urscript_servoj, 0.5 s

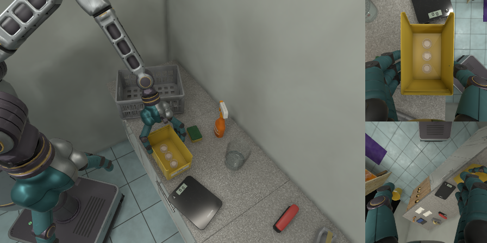R joints -15 19 -1 103 -21 65 -66, 609 -143 1356, 0 0 -100, 0 100 0, 202, tips 0 -119 232, 37 116 235, 0 116 235, -37 116 235. L joints 28 41 7 107 1 14 18, 711 307 1012, 30 -29 -91, -70 -71 -1, 142, tips 0 89 232, 37 -82 235, 0 -81 235, -37 -81 235. Torso joints 288. Camera 929 -270 1962, -13 60 -79, 97 23 2
servoj([-0.2561, 0.3246, -0.0121, 1.8056, -0.3746, 1.1263, -1.1449]) # right
rq_move(0) # right
set_thumb([0.000, -0.119, 0.232]) # right
set_index([0.037, 0.116, 0.235]) # right
set_middle([0.000, 0.116, 0.235]) # right
set_ring([-0.037, 0.116, 0.235]) # right
servoj([0.4827, 0.7209, 0.1240, 1.8737, 0.0196, 0.2465, 0.3180]) # left
rq_move(75) # left
set_thumb([0.000, 0.089, 0.232]) # left
set_index([0.037, -0.082, 0.235]) # left
set_middle([0.000, -0.081, 0.235]) # left
set_ring([-0.037, -0.081, 0.235]) # left
set_torso([0.288])

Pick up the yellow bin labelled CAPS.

servoj([-0.2566, 0.3235, -0.0120, 1.8072, -0.3750, 1.1260, -1.1438]) # right
servoj([0.4993, 0.5413, 0.1421, 1.8962, 0.0356, 0.4140, 0.2995]) # left
rq_move(94) # left
set_thumb([0.000, 0.056, 0.232]) # left
set_index([0.037, -0.062, 0.235]) # left
set_middle([0.000, -0.062, 0.235]) # left
set_ring([-0.037, -0.062, 0.235]) # left
